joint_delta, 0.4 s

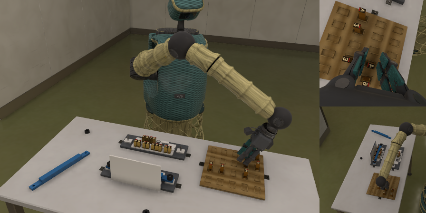R joints 126 -18 46 72 142 85 168, 695 230 942, -13 -40 -91, -95 31 0, 34. Torso joints 543. Base. Camera 1622 -180 1703, -87 4 -49, 3 100 2

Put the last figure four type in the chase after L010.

R499500499500500499500466 B500500500
